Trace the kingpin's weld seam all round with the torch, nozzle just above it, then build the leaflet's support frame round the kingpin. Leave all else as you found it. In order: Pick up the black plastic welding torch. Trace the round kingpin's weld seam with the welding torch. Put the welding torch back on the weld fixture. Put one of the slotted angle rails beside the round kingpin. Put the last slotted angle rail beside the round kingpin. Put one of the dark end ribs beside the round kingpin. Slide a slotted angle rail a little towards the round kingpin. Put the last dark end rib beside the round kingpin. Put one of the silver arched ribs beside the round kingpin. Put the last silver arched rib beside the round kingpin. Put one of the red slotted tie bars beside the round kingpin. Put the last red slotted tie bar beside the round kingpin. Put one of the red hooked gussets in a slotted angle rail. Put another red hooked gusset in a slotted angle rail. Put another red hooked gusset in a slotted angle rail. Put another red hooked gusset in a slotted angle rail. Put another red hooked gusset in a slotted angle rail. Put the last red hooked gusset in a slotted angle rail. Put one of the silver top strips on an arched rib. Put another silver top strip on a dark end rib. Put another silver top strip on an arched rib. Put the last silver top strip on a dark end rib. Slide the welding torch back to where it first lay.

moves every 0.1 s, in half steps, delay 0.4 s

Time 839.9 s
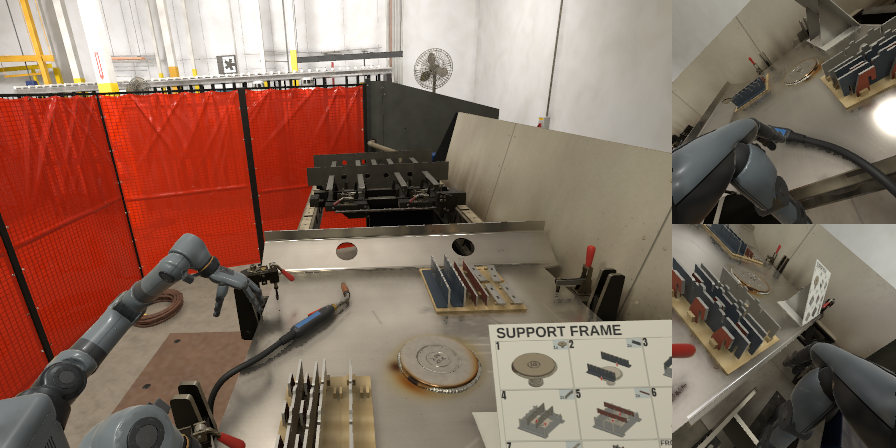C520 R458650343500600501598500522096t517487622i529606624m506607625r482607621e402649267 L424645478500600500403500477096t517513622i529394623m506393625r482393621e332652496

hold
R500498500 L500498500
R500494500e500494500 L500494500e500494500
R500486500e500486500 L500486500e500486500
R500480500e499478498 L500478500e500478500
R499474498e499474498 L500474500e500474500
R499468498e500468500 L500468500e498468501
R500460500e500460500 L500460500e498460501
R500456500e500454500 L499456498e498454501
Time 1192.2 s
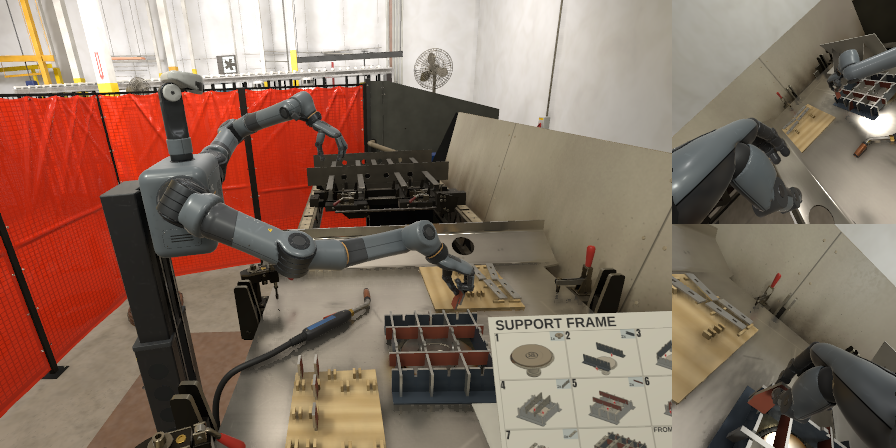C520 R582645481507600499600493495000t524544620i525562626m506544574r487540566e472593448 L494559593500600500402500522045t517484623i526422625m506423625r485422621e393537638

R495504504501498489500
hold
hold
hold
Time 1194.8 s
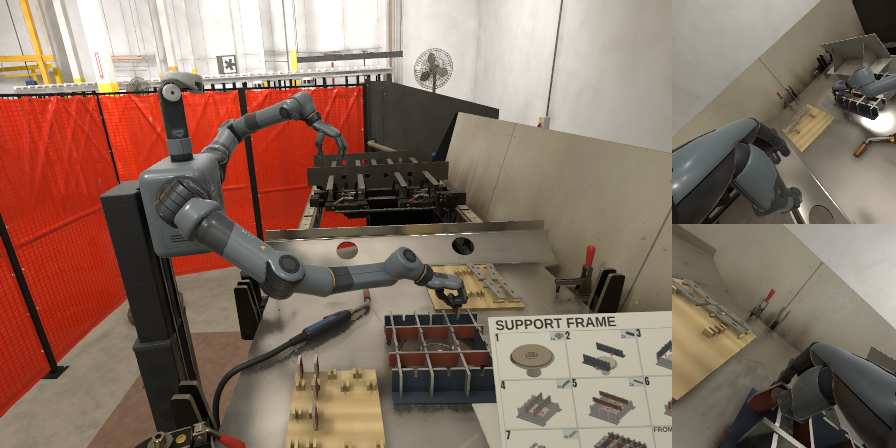C520 R581657482529596499596471496000t524544620i525562626m506544574r487540566e464603445 L494559593500600500402500522045t517484623i526422625m506423625r485422621e393537638

hold
hold
hold
hold
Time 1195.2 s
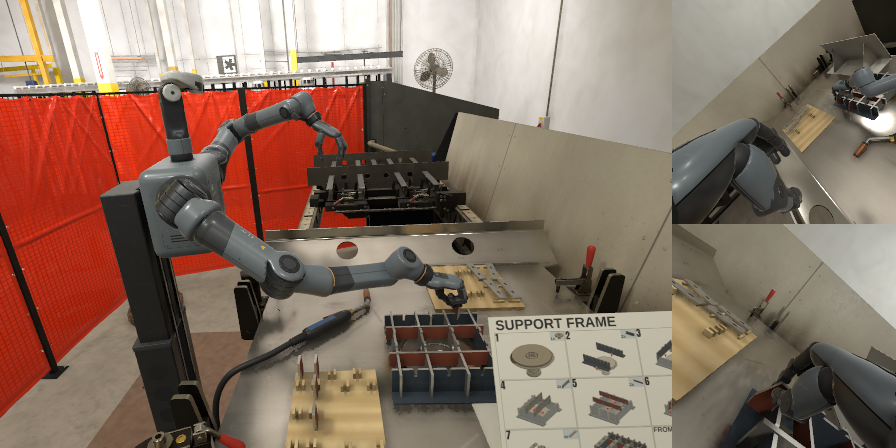C520 R581657483529596499596471496000t524544620i525562626m506544574r487540566e465603445 L494559593500600500402500522045t517484623i526422625m506423625r485422621e393537638

hold
hold
hold
hold
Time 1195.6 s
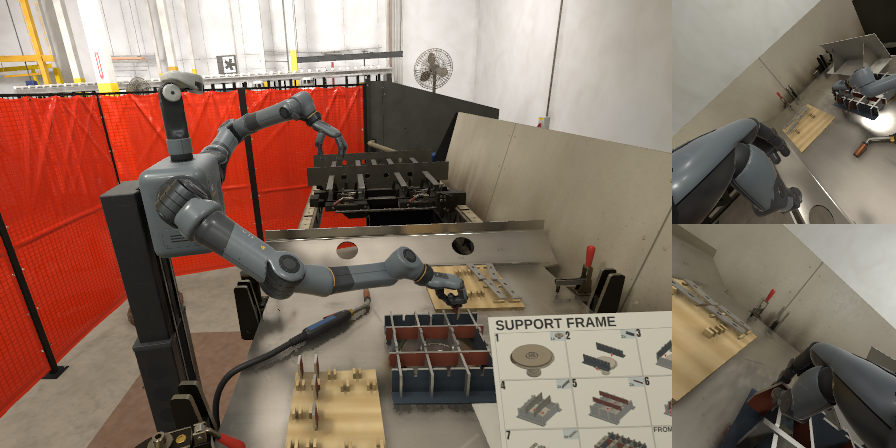C520 R581657483529596499596471496000t524544620i525562626m506544574r487540566e465603445 L494559593500600500402500522045t517484623i526422625m506423625r485422621e393537638

R499506498
R499512498
R499514498
R500510497
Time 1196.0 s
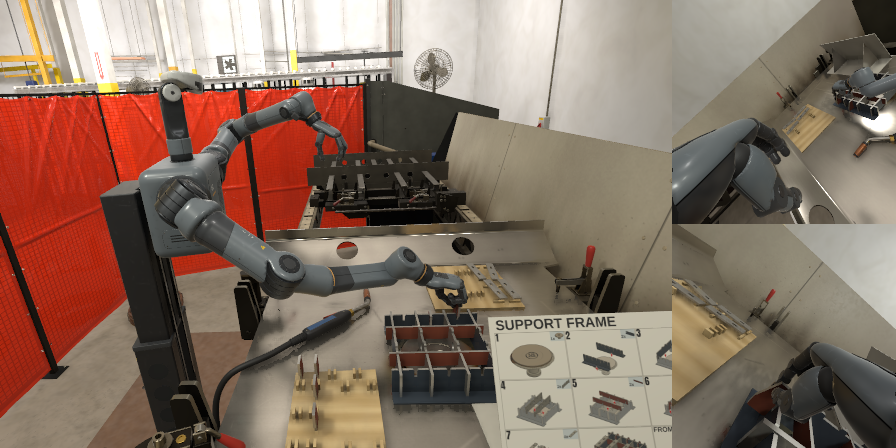C520 R581657483529596499596471496000t524544620i525562626m506544574r487540566e465603445 L494559593500600500402500522045t517484623i526422625m506423625r485422621e393537638

R499508496
R499508496
R500510497
R500510500
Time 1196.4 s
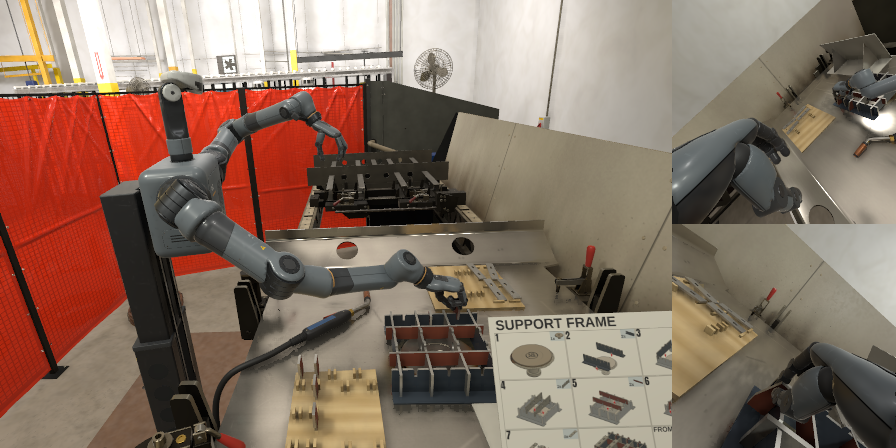C520 R581659482529596499596471496000t524544620i525562626m506544574r487540566e464604446 L494559593500600500402500522045t517484623i526422625m506423625r485422621e393537638

R500506500
hold
hold
hold
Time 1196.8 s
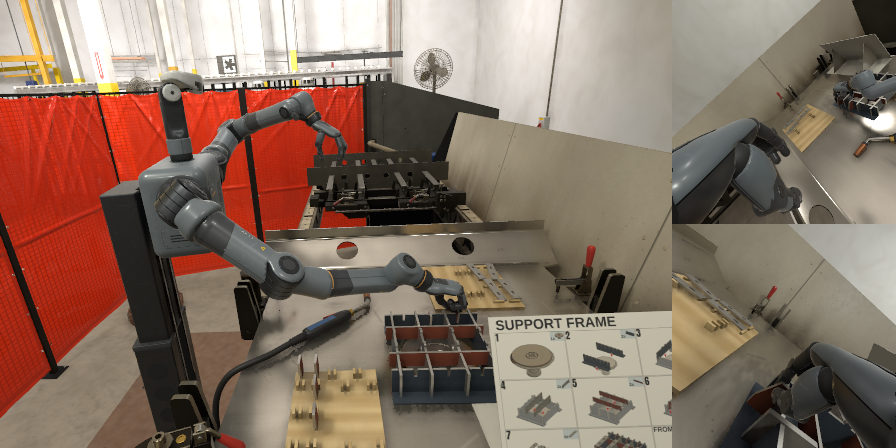C520 R581661482529596499596471496000t524544620i525562626m506544574r487540566e464605446 L494559593500600500402500522045t517484623i526422625m506423625r485422621e393537638

R500504500
R501510502
R501512502
R500510500
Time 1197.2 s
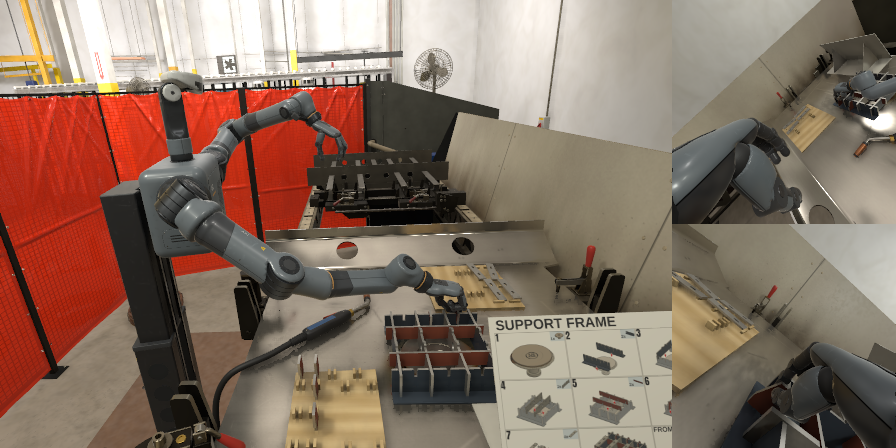C520 R581662482529596499596471496000t524544620i525562626m506544574r487540566e464605447 L494559593500600500402500522045t517484623i526422625m506423625r485422621e393537638

Rt499504498
hold
R500508500t498504498
hold
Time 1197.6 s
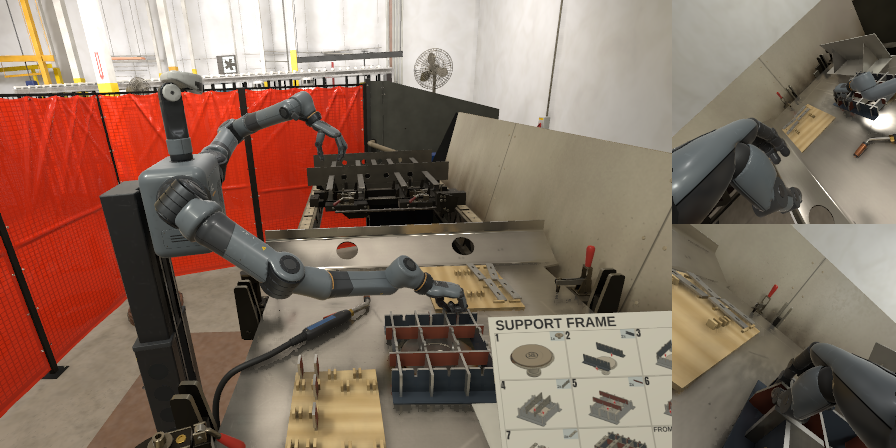C520 R581663482529596499596471496000t524545620i525562626m506544574r487540566e464605448 L494559593500600500402500522045t517484623i526422625m506423625r485422621e393537638

Rt498505498
R499508498t498503499
hold
hold
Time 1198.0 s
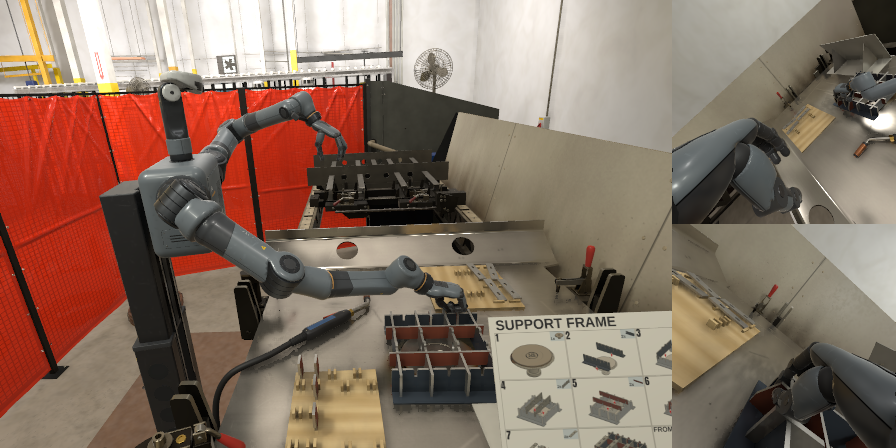C520 R581663482529596499596471496000t523545620i525562626m506544574r487540566e464605448 L494559593500600500402500522045t517484623i526422625m506423625r485422621e393537638

hold
hold
hold
hold
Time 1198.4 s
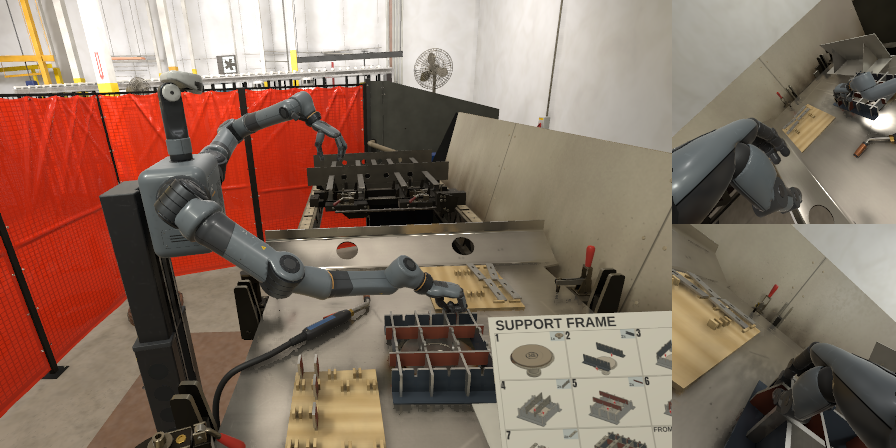C520 R581663482529596499596471496000t522544620i525562626m506544574r487540566e464605448 L494559593500600500402500522045t517484623i526422625m506423625r485422621e393537638

hold
hold
hold
hold
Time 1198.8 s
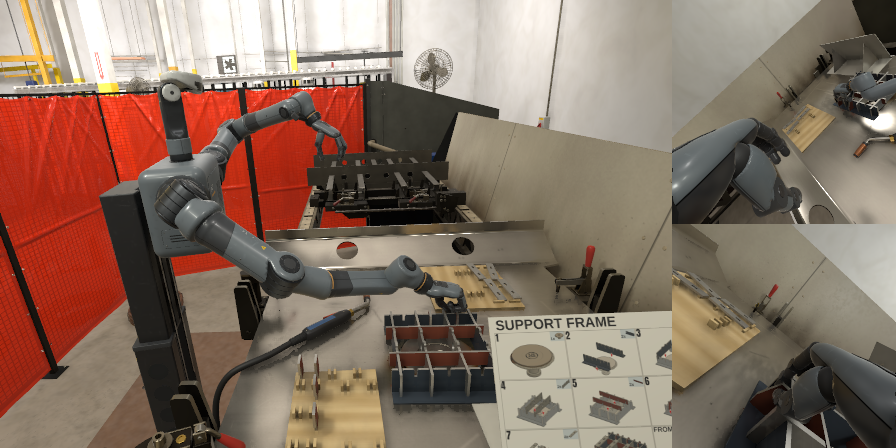C520 R581663482529596499596471496000t522544620i525562626m506544574r487540566e464605448 L494559593500600500402500522045t517484623i526422625m506423625r485422621e393537638

hold
hold
hold
hold
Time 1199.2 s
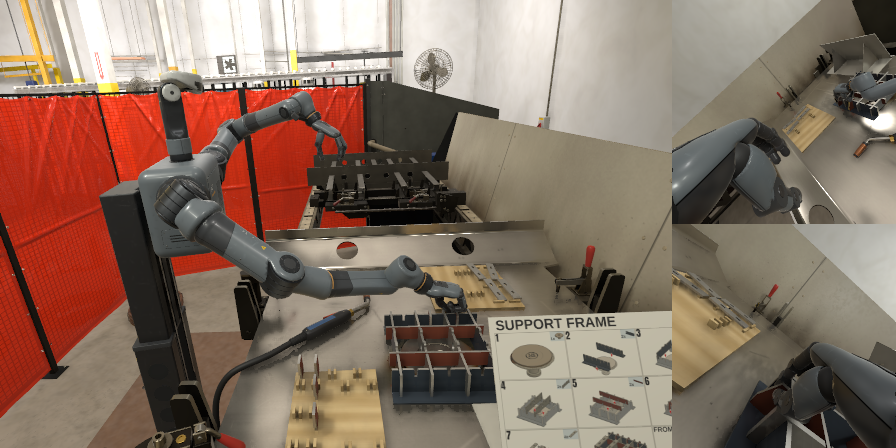C520 R581663482529596499596471496000t522544621i525562626m506544574r487540566e464605448 L494559593500600500402500522045t517484623i526422625m506423625r485422621e393537638

hold
hold
hold
hold
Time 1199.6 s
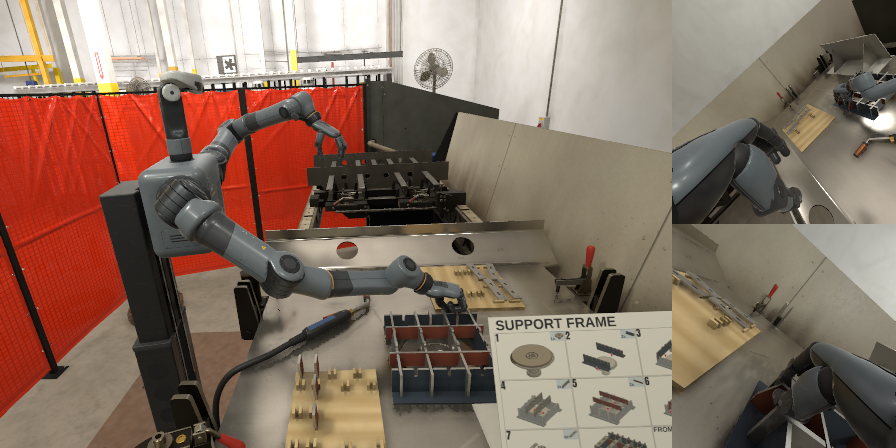C520 R581663482529596499596471496000t522544621i525562626m506544574r487540566e464605448 L494559593500600500402500522045t517484623i526422625m506423625r485422621e393537638

hold
hold
hold
hold
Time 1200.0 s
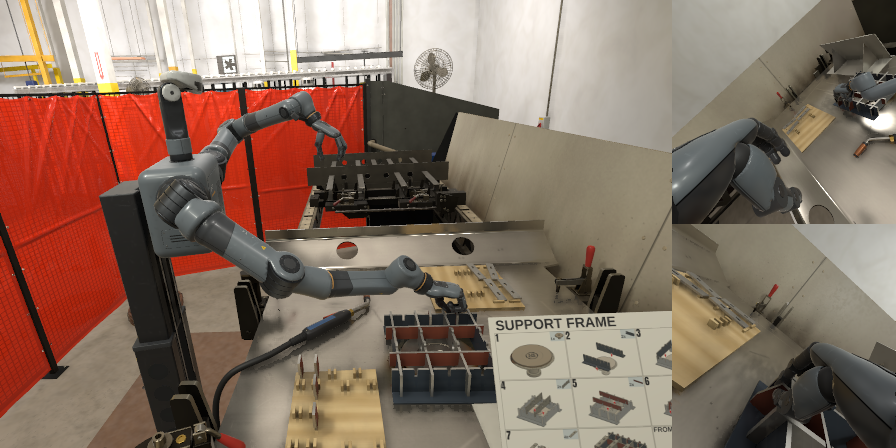C520 R581663482529596499596471496000t522544621i525562626m506544574r487540566e464605448 L493559593500600500402500522045t517484623i526422625m506423625r485422621e393537638

hold
hold
hold
hold
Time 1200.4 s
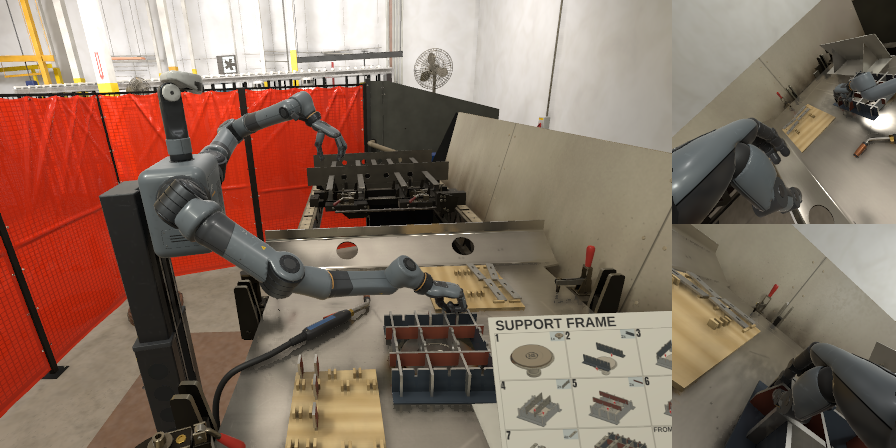C520 R581663482529596499596471496000t522544621i525562626m506544574r487540566e464605448 L493559593500600500402500522045t517484623i526422625m506423625r485422621e393537638

hold
hold
hold
hold
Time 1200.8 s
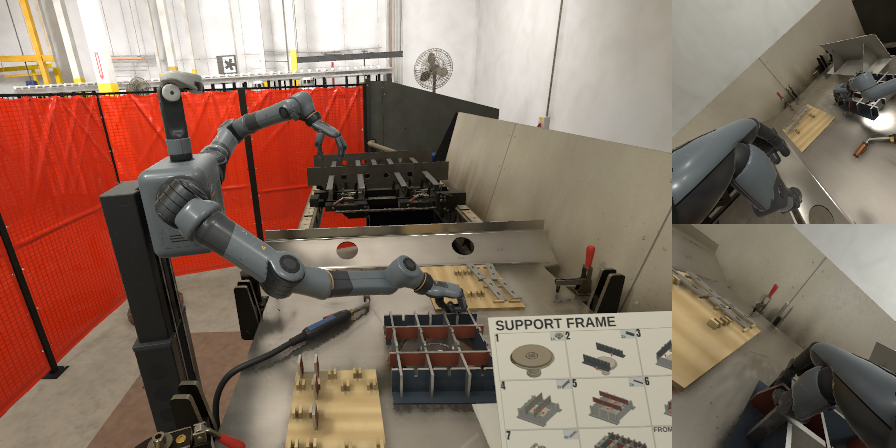C520 R581663482529596499596471496000t522544621i525562626m506544574r487540566e464605448 L493559593500600500402500522045t517484623i526422625m506423625r485422621e393537638

hold
hold
hold
hold
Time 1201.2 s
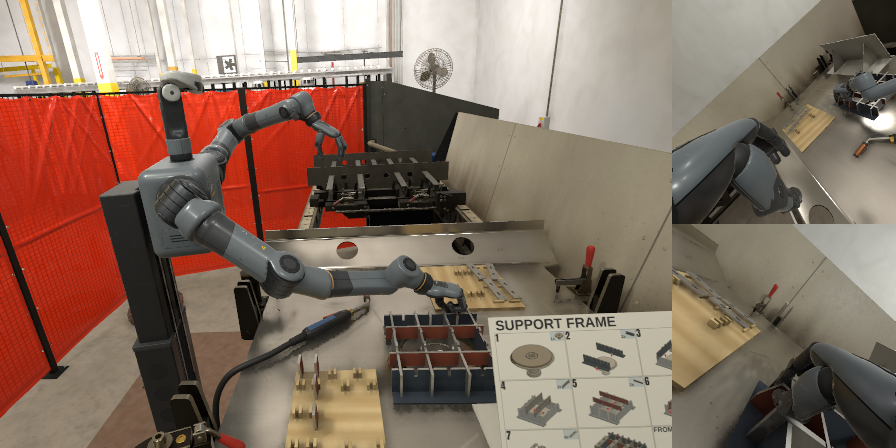C520 R581663482529596499596471496000t522544621i525561626m506544574r487540566e464605448 L493559593500600500402500522045t517484623i526422625m506423625r485422621e393537638

hold
hold
hold
hold
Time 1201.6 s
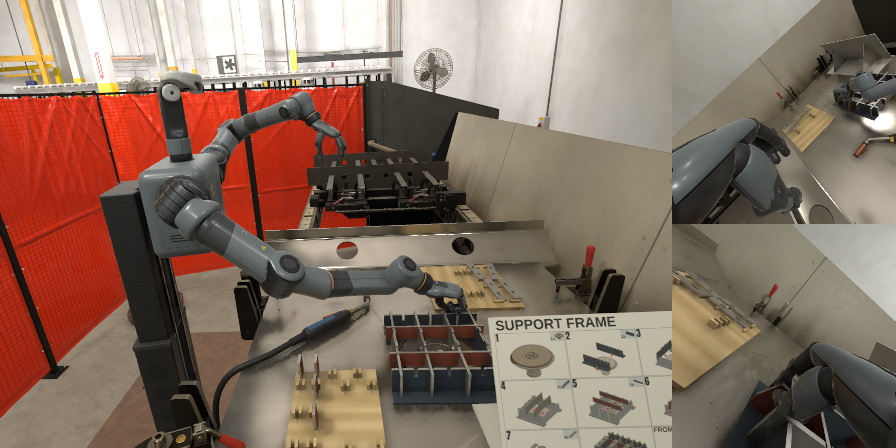C520 R581663482529596499596471496000t522544621i525561626m506544574r487540566e464605448 L493559593500600500402500522045t517484623i526422625m506423625r485422621e393537638

hold
hold
hold
R502506499500500503500
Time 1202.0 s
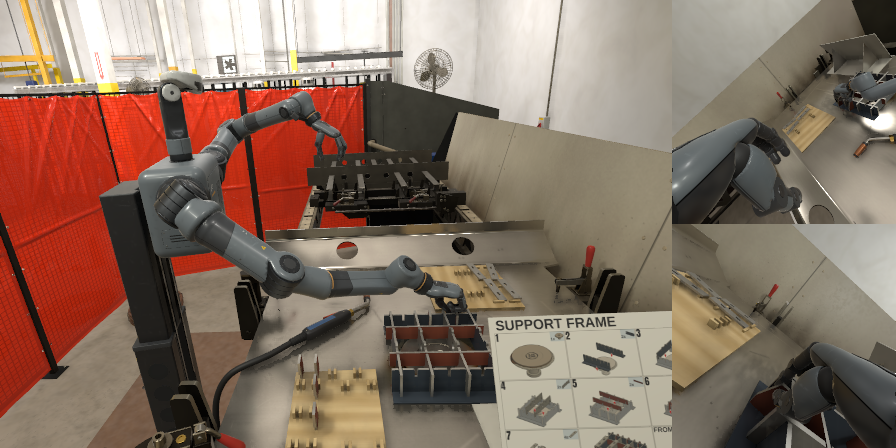C520 R581663482529596499596471496000t522544621i525561626m506544574r487540566e464605448 L493559593500600500402500522045t517484623i526422625m506423625r485422621e393537638

R503504497500500506500
R503502497499500511500e513482502
R503502497500500516500
R505502496500500516500t502502499
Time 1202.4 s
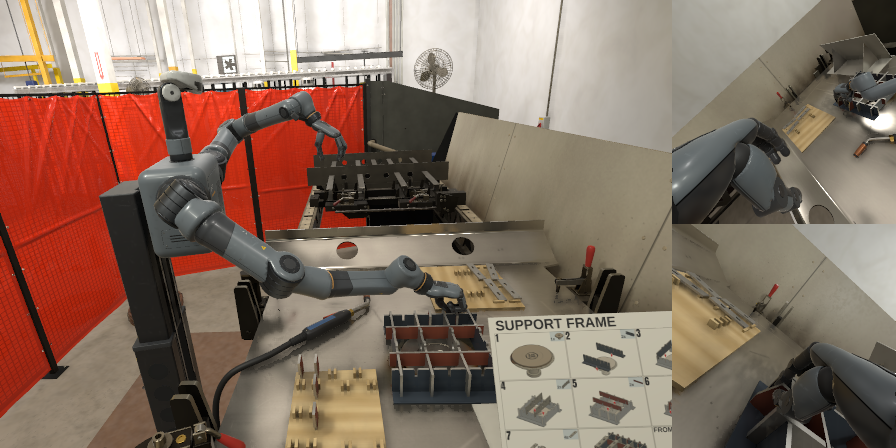C520 R581663482528596500596472496000t522544621i525561626m506544574r487540566e464605448 L493559593500600500402500522045t517484623i526422625m506423625r485422621e393537638

R503502497500500516500t504503499
R503504497499500514500t504503499
R502504499501500510500
Rt501504499i500495499
